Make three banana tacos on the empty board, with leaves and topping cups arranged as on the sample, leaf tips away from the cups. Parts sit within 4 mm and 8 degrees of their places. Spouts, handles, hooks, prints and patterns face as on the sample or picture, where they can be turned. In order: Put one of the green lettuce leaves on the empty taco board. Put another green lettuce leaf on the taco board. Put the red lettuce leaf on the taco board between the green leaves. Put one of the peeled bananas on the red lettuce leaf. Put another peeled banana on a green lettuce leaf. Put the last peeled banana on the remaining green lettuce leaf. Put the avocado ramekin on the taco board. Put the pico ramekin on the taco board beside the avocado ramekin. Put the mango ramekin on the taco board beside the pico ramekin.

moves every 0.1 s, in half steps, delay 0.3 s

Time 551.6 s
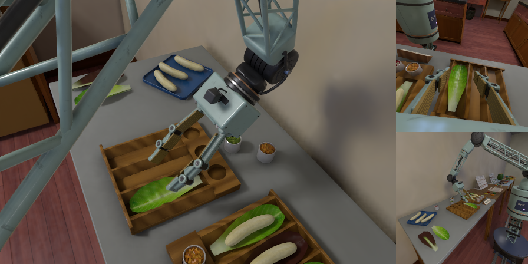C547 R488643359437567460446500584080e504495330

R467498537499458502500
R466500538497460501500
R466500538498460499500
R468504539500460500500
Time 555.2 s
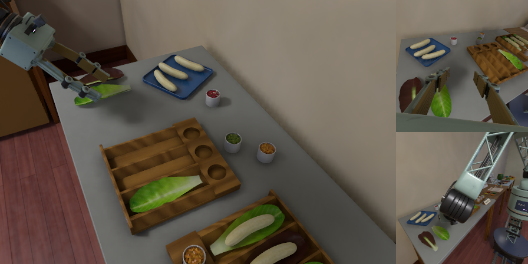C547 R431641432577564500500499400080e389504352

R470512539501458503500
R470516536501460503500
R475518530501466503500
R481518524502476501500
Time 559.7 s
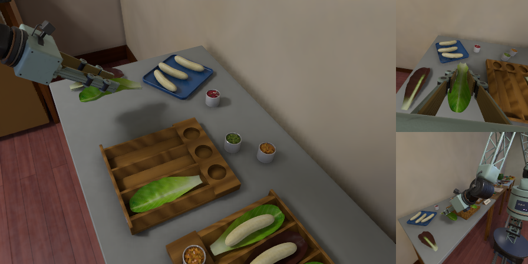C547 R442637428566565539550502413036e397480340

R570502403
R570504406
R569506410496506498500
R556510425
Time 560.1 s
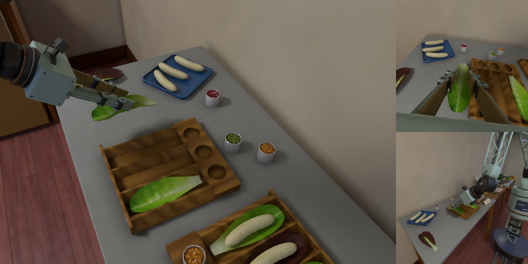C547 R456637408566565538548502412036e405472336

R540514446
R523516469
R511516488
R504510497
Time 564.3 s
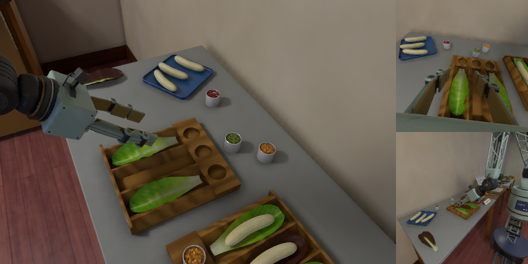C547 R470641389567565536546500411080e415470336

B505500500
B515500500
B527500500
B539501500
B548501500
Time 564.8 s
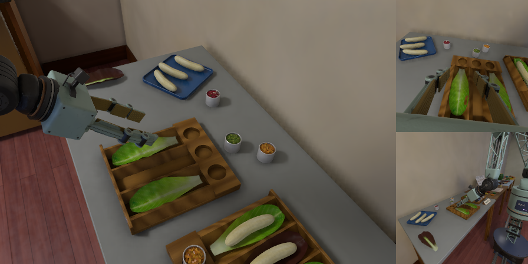C547 R469641390567565536546501411080e415471336

B556500500
B561500500
B564500500
B566500500
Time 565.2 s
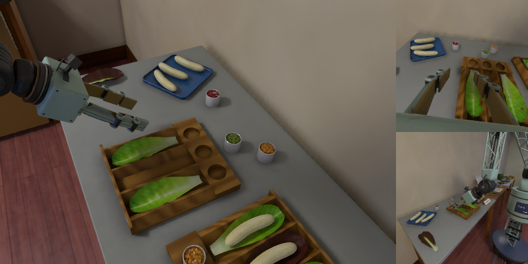C547 R461641404567565536547501412080e408470349

B565500500
B562500500
B557500500
B550501499
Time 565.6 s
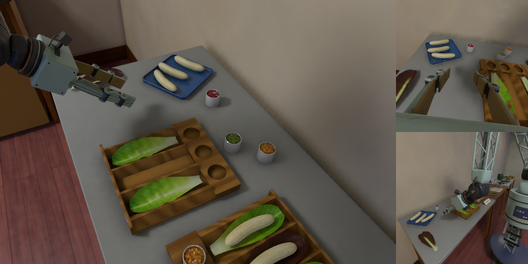C547 R449641428568565536546500411080e396470372

B541501500
B531500500
B519499500
B508500500
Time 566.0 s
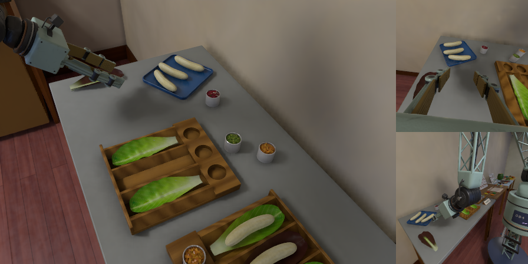C547 R438641448568565535546500411080e384471393

hold
hold
hold
hold
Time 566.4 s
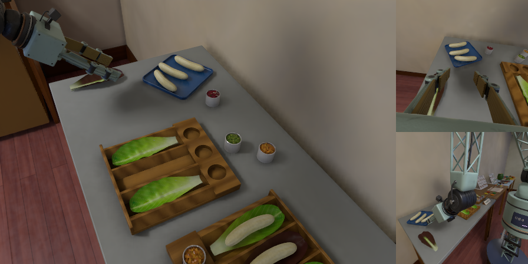C547 R435641454568565535546500411080e380471401

hold
R490500506
R473498513500498500500
R445498527499496502500
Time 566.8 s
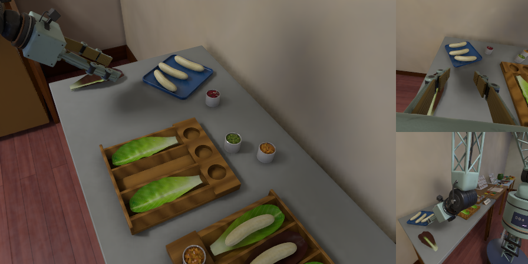C547 R435641453568565535546500411080e380471401

R425500539
R414508547498496504500
R415518545498496504500
R434524535498496504500
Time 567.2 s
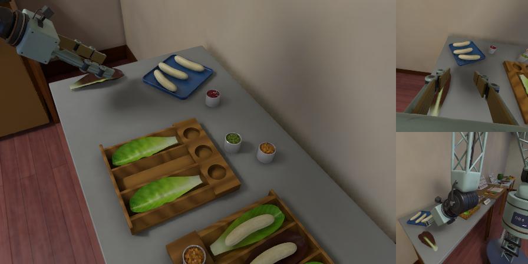C547 R428641457567565536548500412080e376471400

R453526525498498504500
R475522514500498504500
R487514507
hold
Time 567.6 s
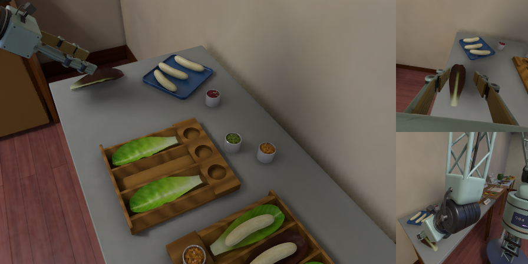C547 R412644466565567536549499413080e365474401

R500502500499498502500
hold
hold
hold
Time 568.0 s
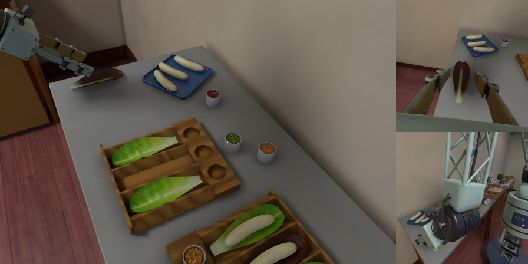C547 R410647467564568536549500413080e363477403

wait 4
R507504504
R516514508
R528532515
R534546518
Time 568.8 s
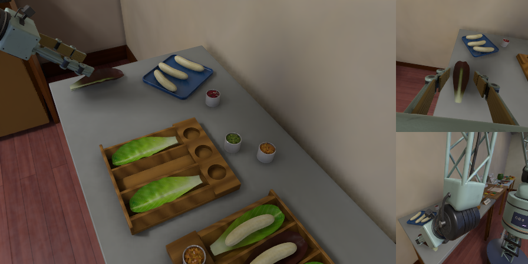C547 R410647467564568536550500413080e363477403

R526548514
R513538509
R504524502
R500514500
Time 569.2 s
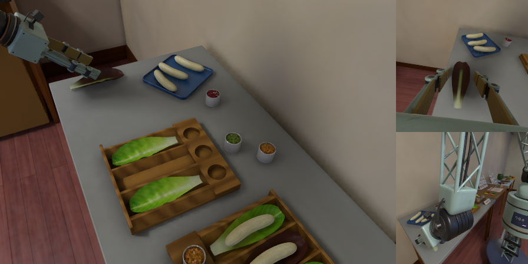C547 R415653469564568536549499413080e367482407

R500506500502500501500
hold
hold
hold
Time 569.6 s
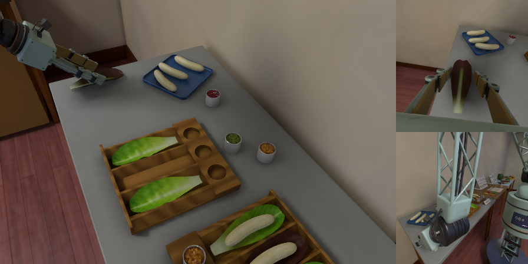C547 R417659471564568536549500413080e368487411

R498502499500500500460
R498504499500500500460
R498504499500500500460
R500502500500500500469
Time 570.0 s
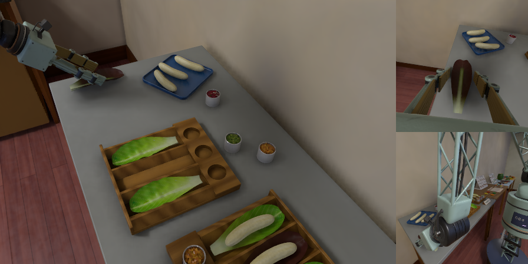C547 R417659471564568536549500413080e368487411

hold
hold
hold
hold
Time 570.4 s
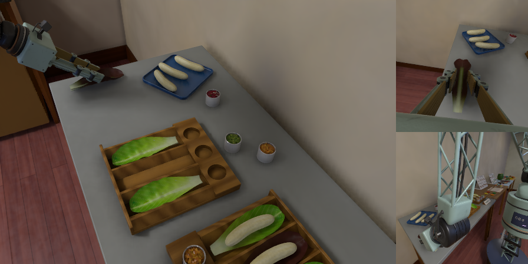C547 R416660470564568536549500413036e367488411

hold
R500498500
R500484500
R500466500
R502436496500510500500
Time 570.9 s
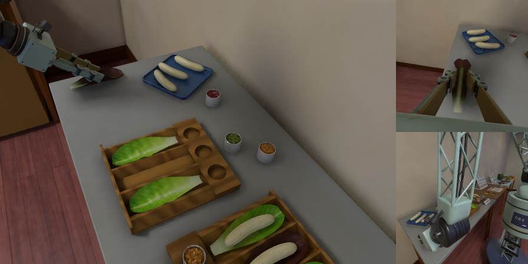C547 R416660471564568536549500413036e367488411

R506416492500520500500
R513420484500530500500
R519442476498538499500
R523464469498542499500
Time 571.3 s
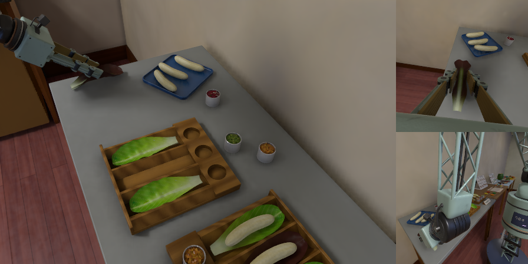C547 R417653470564568535548501412036e368482408

R524474463498542499500
R529482459499542497500
R530488457499542497500
R531494455498542499500
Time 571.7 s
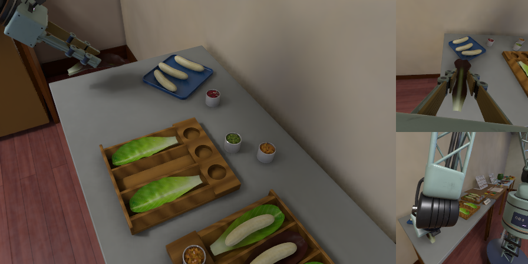C547 R420640466570568519525501403036e369474402

R531498455498542499500
R532500456498542499500
R532500456499540497500
R532498456499540497500
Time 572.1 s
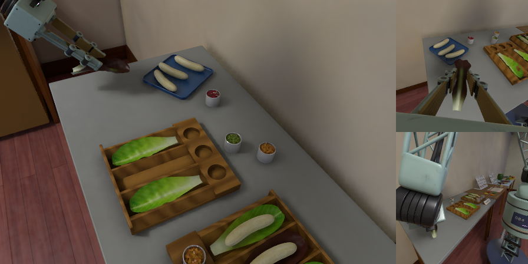C547 R425637457573568498497501400036e372475403

R532500456498542499500
R530500457498542499500
R532500453498542499500
R531500455500540500500
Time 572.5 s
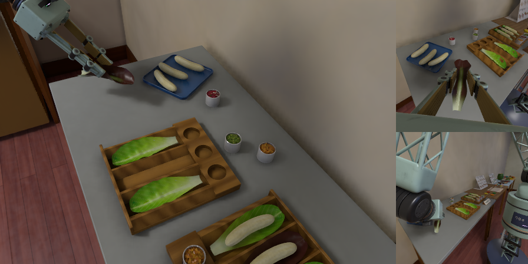C547 R432636448570568478469501405036e379478406

R532500456500540500500
R532498458498540499500
R530500457497540501500
R531500455497542501500
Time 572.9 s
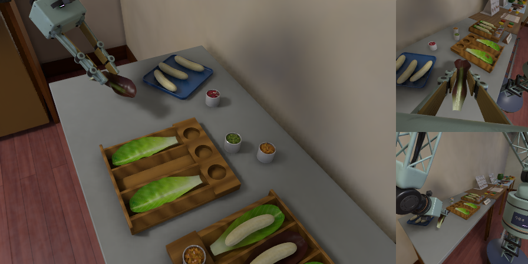C547 R438636438560568459443501418036e389480408

R531498455500542500500
R532500458500540500500
R531498455498540499500
R532500456497540501500
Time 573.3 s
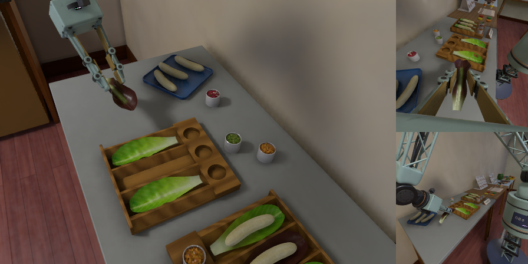C547 R444636429546568443422500437036e401482409

R532500456497540501500
R530500457500540500500
R530498457500540500500
R530498457500540500500
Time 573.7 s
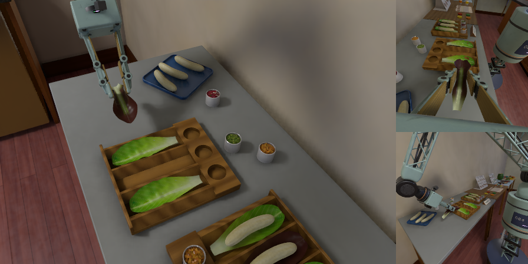C547 R450636420528568432407501462036e415483408

R530500457499540502500
R530500457499542502500
R532498458497540501500
R532498456498540499500
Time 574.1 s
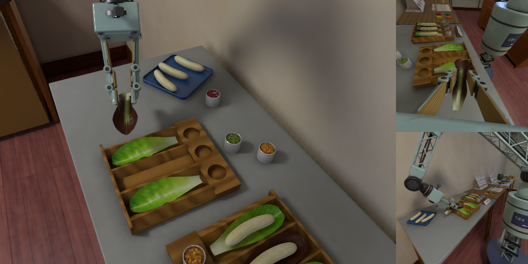C547 R457636411508568427401501490036e430483405

R530500457500540500500
R530498457500540500500
R530498457499540502500
R530498457500540500500
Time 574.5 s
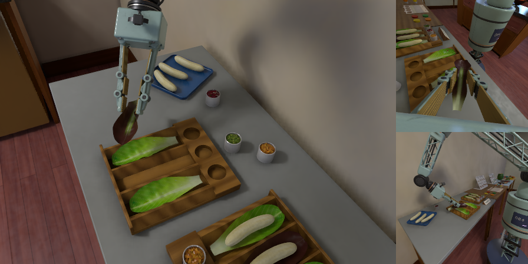C547 R463635403487568428402501518036e446483399

R532500458500540500500
R530498457500540500500
R532500458500540500500
R532498458500540500500
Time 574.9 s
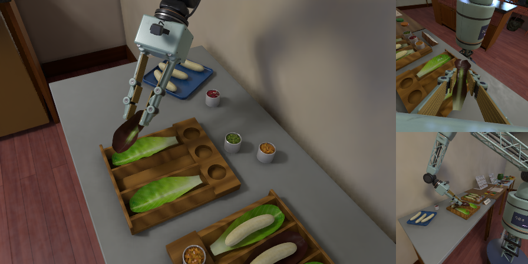C547 R469635394467568435411501546036e461482390

R529500459500540500500
R529502459500540500500
R531506460500538500500
R529510463500532500500
